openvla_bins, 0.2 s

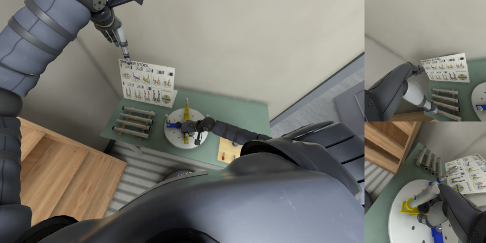R 28 81 789, -1 47 88, -92 -36 19, 22, tips 15 21 124, 15 72 126, 6 44 73, -10 40 65, -22 39 59. L -211 -263 457, 0 47 88, 34 83 -44, 96, tips 15 12 123, 21 -106 124, 4 -106 125, -13 -107 122, -28 -104 102. Base. Head -20 62. Camera 820, 0 -47 -88

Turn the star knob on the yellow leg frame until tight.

128 127 128 128 112 99 59 128 128 128 128 128 128 128 128 128 128 128 129 128 128 128 128 128 128 128 128 128 255 128 128 128 128 128 128 128 128 128 128 128 128 128 128 128 128 128 128 128 128
